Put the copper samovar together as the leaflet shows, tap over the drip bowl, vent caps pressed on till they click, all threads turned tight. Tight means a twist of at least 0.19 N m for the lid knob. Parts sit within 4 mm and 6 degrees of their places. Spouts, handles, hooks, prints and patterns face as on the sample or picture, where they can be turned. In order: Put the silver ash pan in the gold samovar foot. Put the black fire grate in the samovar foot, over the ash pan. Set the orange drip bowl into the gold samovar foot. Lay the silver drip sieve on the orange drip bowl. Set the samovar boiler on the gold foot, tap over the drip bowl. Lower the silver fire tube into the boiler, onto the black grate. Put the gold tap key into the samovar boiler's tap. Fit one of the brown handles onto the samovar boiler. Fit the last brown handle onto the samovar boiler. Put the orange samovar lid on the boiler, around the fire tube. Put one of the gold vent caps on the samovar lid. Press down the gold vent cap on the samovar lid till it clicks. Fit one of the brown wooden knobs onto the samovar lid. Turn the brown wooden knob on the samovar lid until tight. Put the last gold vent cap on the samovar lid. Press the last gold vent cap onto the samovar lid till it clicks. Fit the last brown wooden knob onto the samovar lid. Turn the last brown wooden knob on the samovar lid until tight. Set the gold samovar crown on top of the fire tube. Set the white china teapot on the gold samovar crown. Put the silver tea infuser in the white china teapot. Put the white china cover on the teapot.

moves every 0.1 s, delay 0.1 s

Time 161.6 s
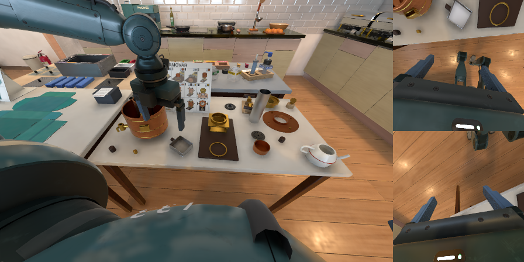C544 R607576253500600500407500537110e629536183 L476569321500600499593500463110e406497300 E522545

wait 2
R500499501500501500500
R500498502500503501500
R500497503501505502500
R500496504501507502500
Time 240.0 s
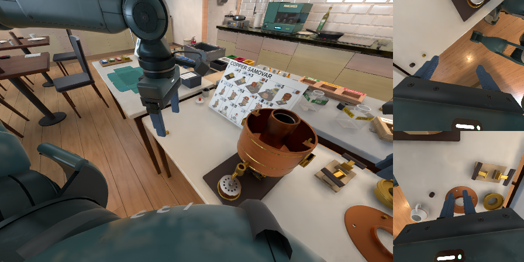C544 R616575286500600501565499576021e633527213 L483561315500600499476499403090e408501305 E522545

R543505484500514500500
R546508483500516500508
R548510482500517500500
R548512482500516500500
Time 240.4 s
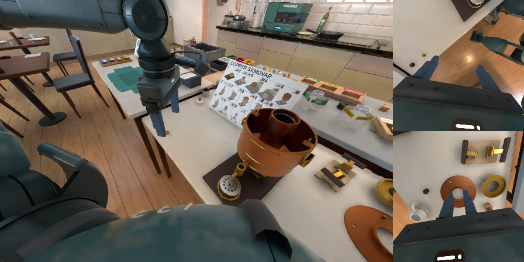C544 R634577280500600501580500559027e633531205 L483561315500600499476499403090e408501305 E522545

R547514482500516499500
R547514482500517499500
R547514482500517500500
R547515482500516500500e499500497
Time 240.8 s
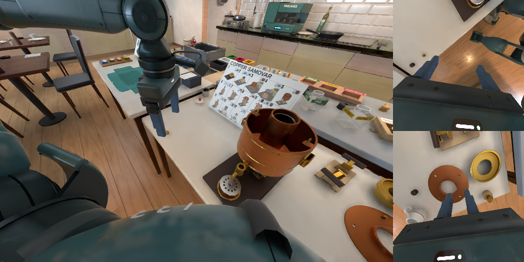C544 R654583272500600501593500538029e633535200 L483561315500600499476499403090e408501305 E522545

R546517483499516499500
R546517483500516499500
R545519483500516499500
R544521483500516499500
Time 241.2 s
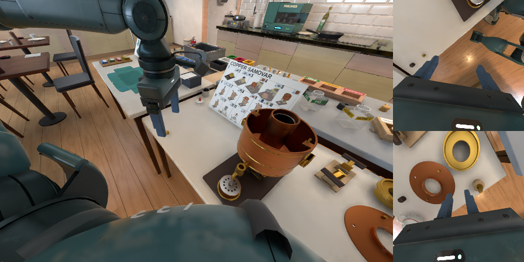C544 R677591263500600501599500512029e633535201 L483561315500600499476499403090e408501305 E522545

R541522485500516500500
R535521488500514500500
R525519492500511499500
R514516495500507499500
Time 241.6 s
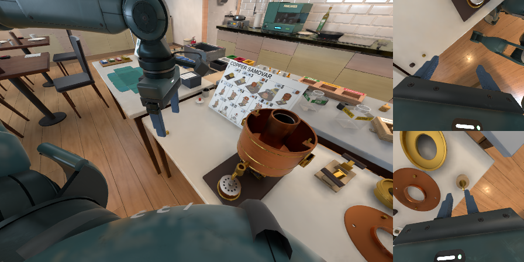C544 R690600258499600501600501493029e634537208 L483561315500600499476499403090e408501305 E522545

R506509498
R502503500
hold
hold
R499505501
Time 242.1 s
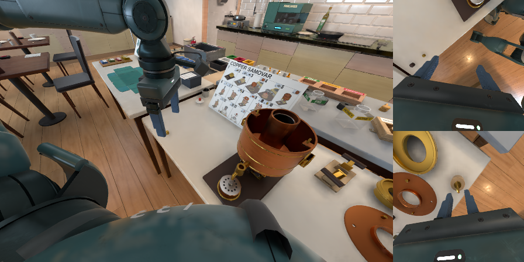C544 R693603257500600501599500488029e634538211 L483561315500600499476499403090e408501305 E522545

R498510502
R499517502
R500522501
R500521500
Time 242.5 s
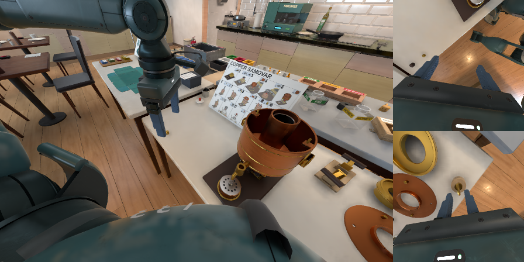C544 R693607258500600501599500488029e634540212 L483561315500600499476499403090e408501305 E522545

R500517500
R500512500
R500508500
hold
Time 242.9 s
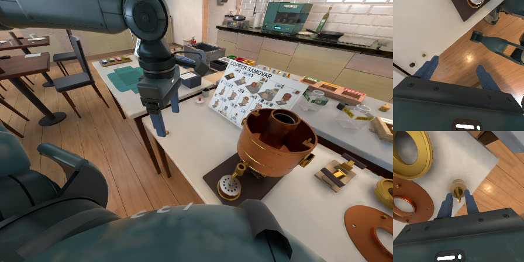C544 R692615258500600501599501488029e634543214 L483561315500600499476499403090e408501305 E522545

R500501500
R500500500500500500472
hold
hold
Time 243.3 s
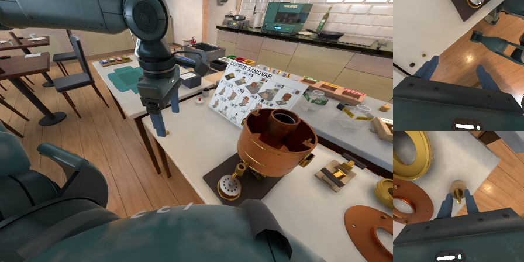C544 R692616258500600501599501488021e634543214 L483561315500600499476499403090e408501305 E522545

hold
hold
hold
hold
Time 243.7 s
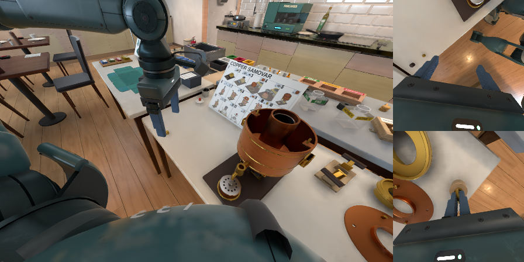C544 R692616258500600501599501488006e634543214 L483561315500600499476499403090e408501305 E522545

hold
R500492500
R500482501
R500470501
R497463501
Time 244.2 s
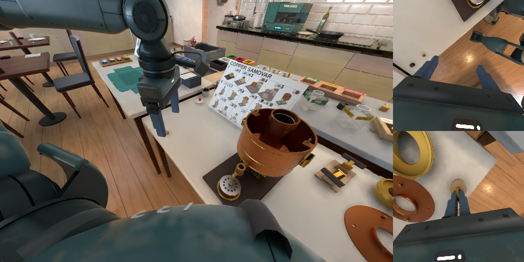C544 R692609258500600501599500488006e634540212 L483561315500600499476499403090e408501305 E522545

R483461504500498500500
R468463509500495500500e498485473
R458467512500493500500e498490474
R454471512500493501500
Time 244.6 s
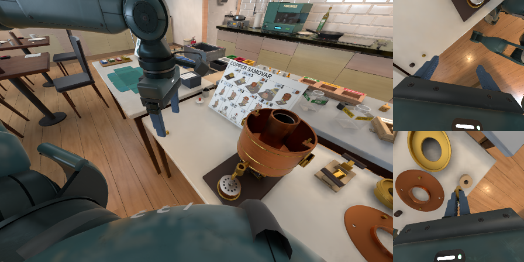C544 R681593261501600501600499495006e633535202 L483561315500600499476499403090e408501305 E522545

R452474513500493501500
R451474514500494501500
R451475514499494501500
R451476514499493501500
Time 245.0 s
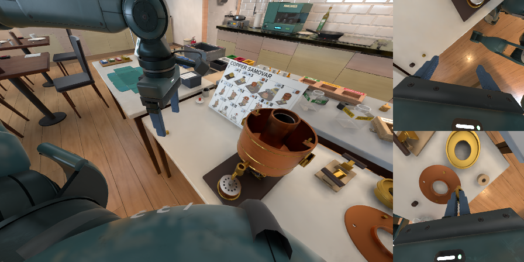C544 R664583266501600501600499503006e633535197 L483561315500600499476499403090e408501305 E522545

R450477514500493501500
R449478514500493501500
R450479514500494501500
R449479515500494501500e500486511
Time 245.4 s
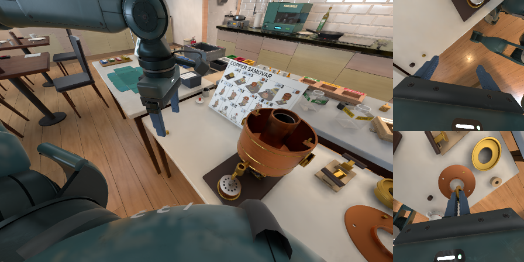C544 R640572272501600501599499514006e633533198 L483561315500600499476499403090e408501305 E522545

R449479515500493500500e500484515
R449479515500493500500
R449482515500493501500
R449483514500494501500
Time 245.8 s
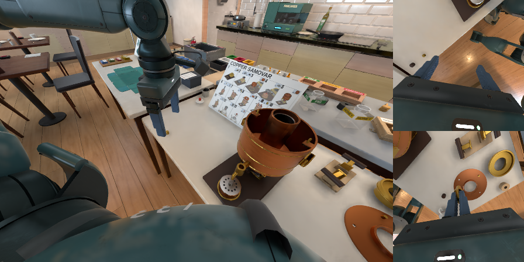C544 R621564277501600501597499522006e633528203 L483561315500600499476499403090e408501305 E522545

R448483514500494501500
R448484515500493501500e494479530
R448485515500493501500e491476532
R448486515500494500500e488476534
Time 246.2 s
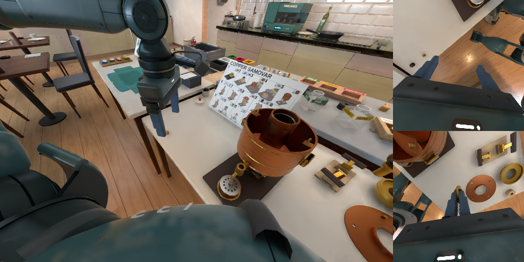C544 R596557284500600501594499533006e630518218 L483561315500600499476499403090e408501305 E522545

R448488514500494500500e486478535
R448489515500493501500e483479536
R447491515500493501500e480479537
R447493515500494500500e476481538
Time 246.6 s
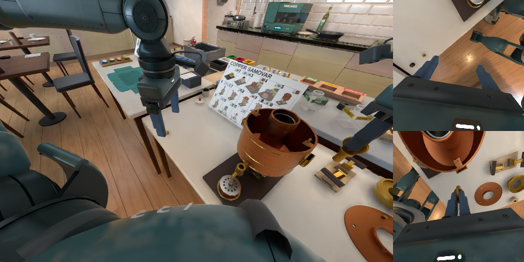C544 R577553290500600500591500541006e625511230 L483561315500600499476499403090e408501305 E522545

R447497515500494500500e474483538
R447502515500494501500e472487538
R447508515500493501500e470490537
R450515514500493500500
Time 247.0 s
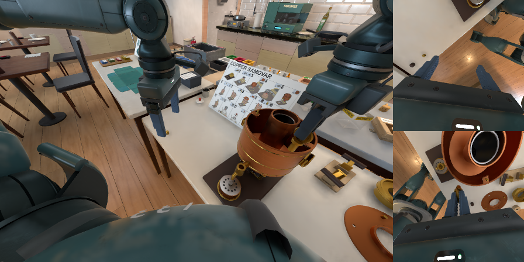C544 R554553296500600500587500549006e614503246 L483561315500600499476499403090e408501305 E522545

R458527512501494500500
R467538510501494501500
R480545506500495501500
R491546503500496500500
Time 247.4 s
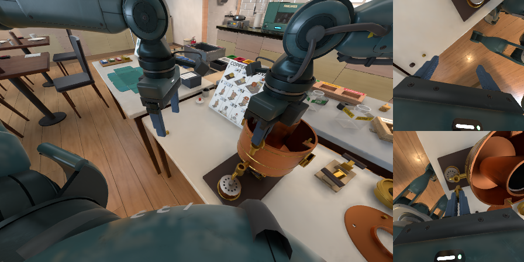C544 R536568301500600500582500558006e601506263 L483561315500600499476499403090e408501305 E522545

R498538501
R500526500
R501513500
hold
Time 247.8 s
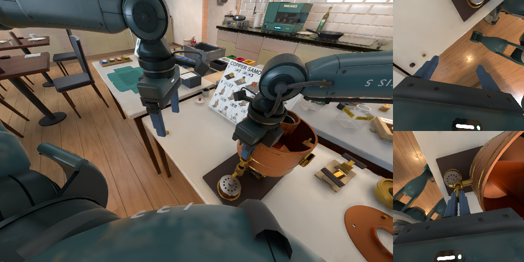C544 R536579301500600500581500559006e601511266 L483561315500600499476499403090e408501305 E522545

hold
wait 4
R501499500
hold
hold
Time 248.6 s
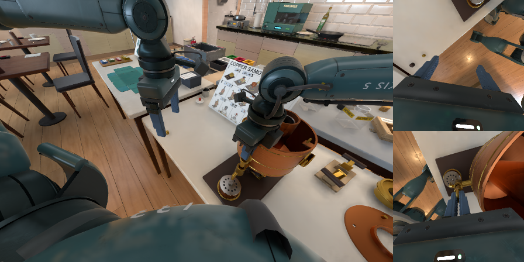C544 R536580301500600500581500559006e602511266 L483561315500600499476499403090e408501305 E522545

hold
R500502500
R500504499500499500500
R500506499
R500506500
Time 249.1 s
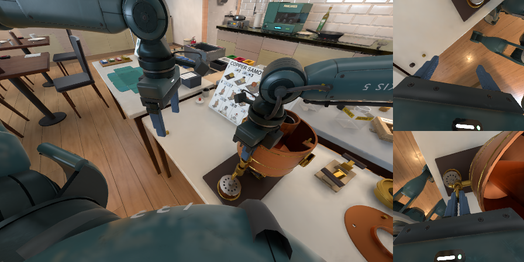C544 R536581301500600500581500559006e602512266 L483561315500600499476499403090e408501305 E522545

R500506500
R501505500
hold
hold
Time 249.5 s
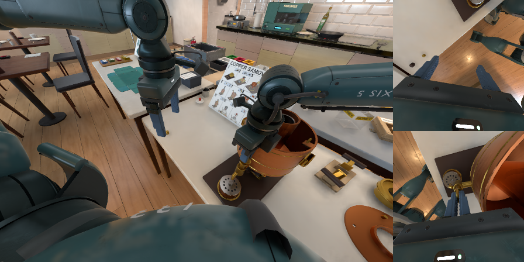C544 R536583301500600500580500560006e602513267 L483561315500600499476499403090e408501305 E522545

R500500500
hold
hold
R500504500e499498500
R501508500
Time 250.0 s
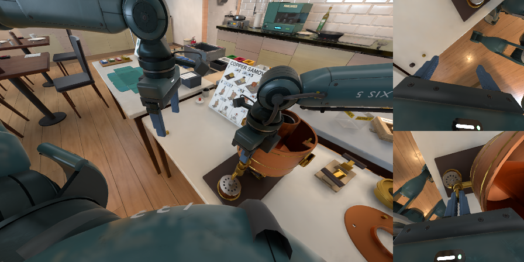C544 R536584301500600500580500560006e602513267 L483561315500600499476499403090e408501305 E522545

R501510500
R500510500
R500508500
R500506500
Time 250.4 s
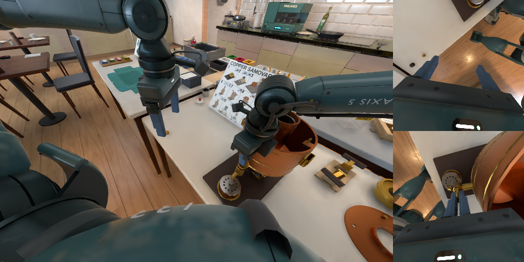C544 R536588301500600500580500560006e601514268 L483561315500600499476499403090e408501305 E522545

hold
hold
R501504500500500500514
hold
hold
